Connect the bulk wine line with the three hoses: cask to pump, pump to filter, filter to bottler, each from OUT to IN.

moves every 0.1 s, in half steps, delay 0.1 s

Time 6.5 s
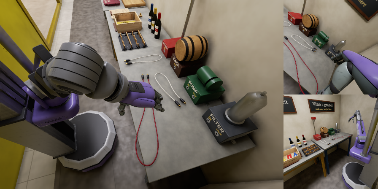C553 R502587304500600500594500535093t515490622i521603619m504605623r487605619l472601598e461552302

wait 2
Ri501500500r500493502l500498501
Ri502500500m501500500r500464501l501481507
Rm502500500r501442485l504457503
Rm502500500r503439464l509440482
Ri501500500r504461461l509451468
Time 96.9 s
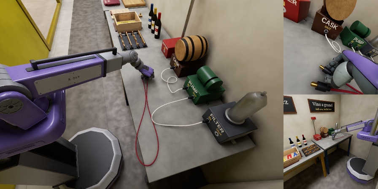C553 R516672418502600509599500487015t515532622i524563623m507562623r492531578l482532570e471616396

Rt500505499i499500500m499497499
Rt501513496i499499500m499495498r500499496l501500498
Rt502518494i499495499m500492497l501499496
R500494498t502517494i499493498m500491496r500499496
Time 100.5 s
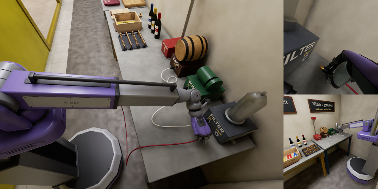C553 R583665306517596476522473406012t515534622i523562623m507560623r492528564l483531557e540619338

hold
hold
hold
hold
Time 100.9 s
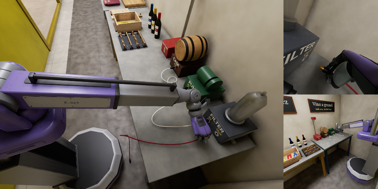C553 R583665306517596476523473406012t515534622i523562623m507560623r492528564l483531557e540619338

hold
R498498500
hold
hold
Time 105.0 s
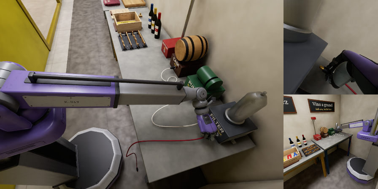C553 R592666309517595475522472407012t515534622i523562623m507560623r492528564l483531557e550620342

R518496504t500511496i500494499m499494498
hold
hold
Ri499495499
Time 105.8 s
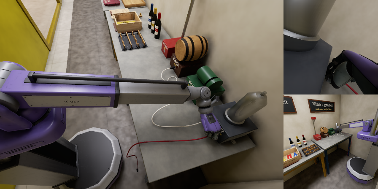C553 R596666310518595476522472407012t514534622i524562623m506560623r492528564l483531557e553620342

hold
R504498502t502515495i499493499m500492497r499501499
R508500506t504526489i498487497m500486494r499501500l501500502
R512500508t506534482i497482494m499482491r499501499
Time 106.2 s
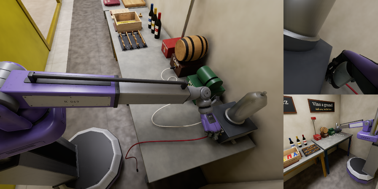C553 R596666310518595476522472407012t514534622i524562623m506560623r492529564l483531557e554620342

R514500508t507538477i496479492m499479488l501500501
R516500508508498502500t508541473i496476491m500476486r500500498
R516500508516498504500t511544469i496473489m502475485
R516500506520500506500
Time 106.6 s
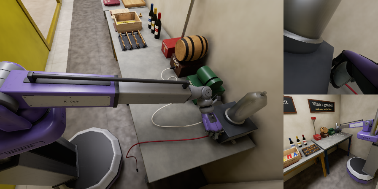C553 R598666311517596477522473406010t513536621i521562623m504560623r492529565l483531557e556620343

R520498508520498504500t509542470i498471488m500474484
R522500512520498504500t509543469i495474490
R524500514520498504500
R520500510522498506500
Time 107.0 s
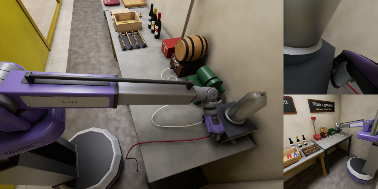C553 R599666311514598489522486403009t513537621i524563623m505561623r492529565l483531557e559616339

R514500510522496504500
R508500504
R502498498
R498498496
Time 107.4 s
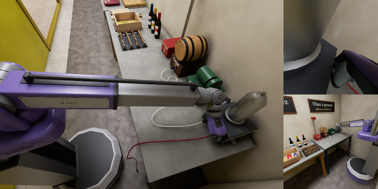C553 R600666311510599501522499402009t513538621i524563623m505561623r492529565l483531557e561612334

R494498496
R496498496502498500500
hold
hold
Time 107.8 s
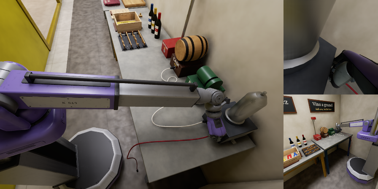C553 R599666310511599502523499403009t515537621i525562623m506560623r492529565l483531557e559612333

R500498500t505535479i495480493m499480489l501500500
Rt501513495i498493498m500493497r500500499l501500500
Rt500499500i501500500m499500500r500500501l500500501
Ri501501500m499501500r500500501l500500501
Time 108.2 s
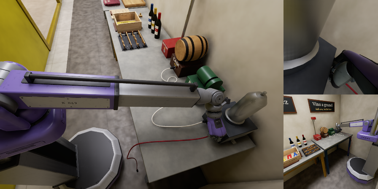C553 R599666310510599502523499403010t515536621i524563623m507561623r492529565l483531557e559612333

Rt500500499i501501500r499500500
Ri500501500m500501499r500500499
R500498498t500499499i500503500m500503499
R498496498t500493500i500506500m500507500r500500503l500500503
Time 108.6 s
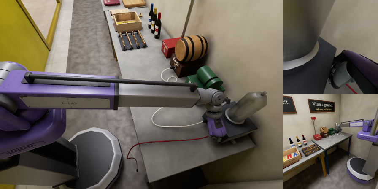C553 R599666310510599502523500403015t515534621i525564623m506562623r492529566l483531557e559612332

R490486496t500490500i499507500m500509500l500499505
R476474492t500492501i499504500m500505500r499502509l500501508
R448466485t500497501i499501500m501501500l500501505
R422464479500496500500t500501501i499498500r499502506l500501503
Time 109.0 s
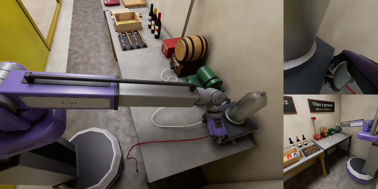C553 R598664310511599502523500403031t515525621i525571623m506571623r492529570l483530562e558610332

R400464477500480500500l500500505
R390466479500464502500r500501503l500501506
R386466482500452502500l500501502
R386464482500446502500r500500501l500501502
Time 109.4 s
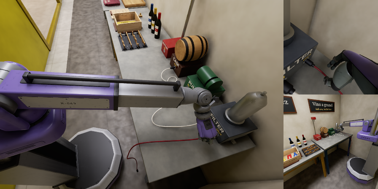C553 R580657306510599503535500406028t515526622i524569623m507570623r491531577l482531568e537604326

R392466483500448500500l500501502
R400468485500452500500
R422476487500462500500
R448482491500474502500
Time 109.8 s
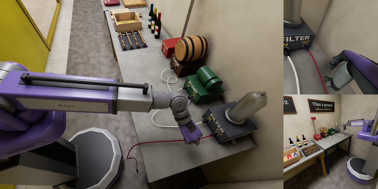C553 R559651303508599506565499424028t515526622i524569623m507570623r491531578l482532570e509598317

R476492494500486502500
hold
hold
R500498500
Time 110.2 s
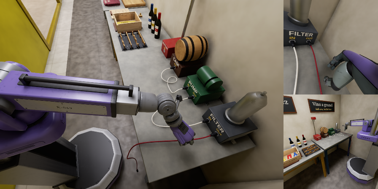C553 R552648302506600507574500433028t515526622i524569623m507570623r491531578l482532570e500596314

hold
B501502500
B502509500
B504520500
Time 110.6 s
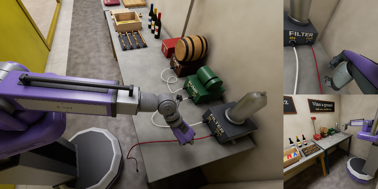C553 R552648302506600507574500433028t515526622i524569623m507570623r491531578l482532570e501595314

B506531500
B509540500
B511548500
B512555501
